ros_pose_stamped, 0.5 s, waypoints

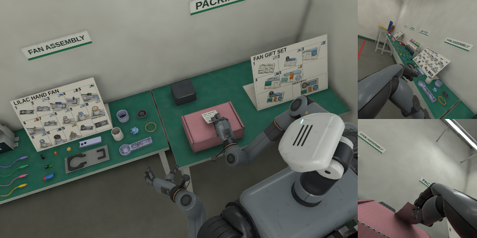R 596 -73 900, 86 -13 -50, 48 -14 86, 0, tips 18 42 122, 24 55 124, 6 57 123, -14 43 57. L 465 253 953, 83 -34 -44, -39 -92 -1, 96, tips 17 13 122, 29 -106 123, 6 -107 125, -18 -107 121. Base. Camera -56 314 2004, 55 -18 -81, -44 -89 -10
right_pose: {position: {x: 0.5956, y: -0.0733, z: 0.9002}, orientation: {x: 0.675, y: 0.542, z: 0.341, w: 0.367}}
right_gripper: {position: 0.0000}
right_thumb: {thumb_x: 0.0175, thumb_y: 0.0423, thumb_z: 0.1218}
right_index: {index_x: 0.0242, index_y: 0.0551, index_z: 0.1238}
right_middle: {middle_x: 0.0056, middle_y: 0.0569, middle_z: 0.1234}
right_ring: {ring_x: -0.0136, ring_y: 0.0432, ring_z: 0.0567}
left_pose: {position: {x: 0.4652, y: 0.2532, z: 0.9526}, orientation: {x: 0.832, y: -0.169, z: 0.519, w: 0.100}}
left_gripper: {position: 0.0960}
left_thumb: {thumb_x: 0.0168, thumb_y: 0.0128, thumb_z: 0.1219}
left_index: {index_x: 0.0291, index_y: -0.1061, index_z: 0.1234}
left_middle: {middle_x: 0.0056, middle_y: -0.1073, middle_z: 0.1249}
left_ring: {ring_x: -0.0180, ring_y: -0.1069, ring_z: 0.1210}
base: {forward: 0.0000, left: 0.0000, turn_left: 0.000}

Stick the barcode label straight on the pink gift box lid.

right_pose: {position: {x: 0.5825, y: -0.0713, z: 0.8750}, orientation: {x: 0.675, y: 0.543, z: 0.340, w: 0.366}}
right_thumb: {thumb_x: 0.0185, thumb_y: 0.0482, thumb_z: 0.1198}
right_index: {index_x: 0.0243, index_y: 0.0514, index_z: 0.1225}
right_middle: {middle_x: 0.0056, middle_y: 0.0557, middle_z: 0.1222}
right_ring: {ring_x: -0.0134, ring_y: 0.0426, ring_z: 0.0575}
left_pose: {position: {x: 0.4654, y: 0.2532, z: 0.9525}, orientation: {x: 0.832, y: -0.169, z: 0.519, w: 0.100}}
left_thumb: {thumb_x: 0.0170, thumb_y: 0.0127, thumb_z: 0.1220}
left_index: {index_x: 0.0291, index_y: -0.1055, index_z: 0.1235}
left_middle: {middle_x: 0.0056, middle_y: -0.1075, middle_z: 0.1249}
left_ring: {ring_x: -0.0180, ring_y: -0.1062, ring_z: 0.1211}
